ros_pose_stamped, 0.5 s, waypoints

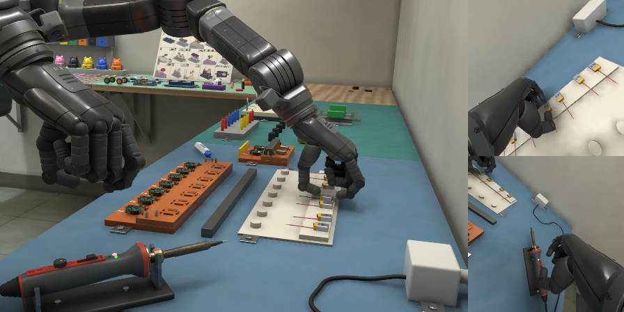R 467 -257 892, 0 0 -100, 100 0 0, 15, tips 17 26 107, 18 68 108, 6 43 74, -10 40 66, -22 39 60. L 699 101 793, 0 0 -100, -99 14 0, 14, tips 18 -27 107, 17 -67 108, 7 -44 74, -10 -41 66, -21 -39 60. Base. Camera 726 -719 1066, -22 94 -25, 97 23 3
right_pose: {position: {x: 0.4672, y: -0.2574, z: 0.8916}, orientation: {x: 0.707, y: 0.707, z: 0.000, w: 0.001}}
right_gripper: {position: 0.0147}
right_thumb: {thumb_x: 0.0174, thumb_y: 0.0260, thumb_z: 0.1067}
right_index: {index_x: 0.0176, index_y: 0.0681, index_z: 0.1083}
right_middle: {middle_x: 0.0064, middle_y: 0.0434, middle_z: 0.0740}
right_ring: {ring_x: -0.0101, ring_y: 0.0405, ring_z: 0.0657}
right_little: {little_x: -0.0215, little_y: 0.0390, little_z: 0.0597}
left_pose: {position: {x: 0.6994, y: 0.1011, z: 0.7931}, orientation: {x: -0.654, y: 0.757, z: 0.002, w: 0.001}}
left_gripper: {position: 0.0135}
left_thumb: {thumb_x: 0.0176, thumb_y: -0.0271, thumb_z: 0.1066}
left_index: {index_x: 0.0171, index_y: -0.0673, index_z: 0.1080}
left_middle: {middle_x: 0.0065, middle_y: -0.0439, middle_z: 0.0738}
left_ring: {ring_x: -0.0097, ring_y: -0.0407, ring_z: 0.0664}
left_little: {little_x: -0.0211, little_y: -0.0390, little_z: 0.0596}
base: {forward: 0.0000, left: 0.0000, turn_left: 0.000}

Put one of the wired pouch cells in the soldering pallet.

right_pose: {position: {x: 0.4669, y: -0.2573, z: 0.8919}, orientation: {x: 0.707, y: 0.707, z: 0.000, w: 0.002}}
right_gripper: {position: 0.0150}
right_thumb: {thumb_x: 0.0173, thumb_y: 0.0261, thumb_z: 0.1067}
right_middle: {middle_x: 0.0064, middle_y: 0.0434, middle_z: 0.0741}
right_ring: {ring_x: -0.0101, ring_y: 0.0405, ring_z: 0.0658}
right_little: {little_x: -0.0209, little_y: 0.0391, little_z: 0.0592}
left_pose: {position: {x: 0.6993, y: 0.1007, z: 0.7914}, orientation: {x: -0.654, y: 0.757, z: 0.002, w: 0.002}}
left_gripper: {position: 0.0072}
left_thumb: {thumb_x: 0.0176, thumb_y: -0.0321, thumb_z: 0.1066}
left_index: {index_x: 0.0181, index_y: -0.0623, index_z: 0.1080}
left_middle: {middle_x: 0.0065, middle_y: -0.0438, middle_z: 0.0734}
left_little: {little_x: -0.0211, little_y: -0.0386, little_z: 0.0599}
base: {forward: 0.0000, left: 0.0001, turn_left: 0.000}
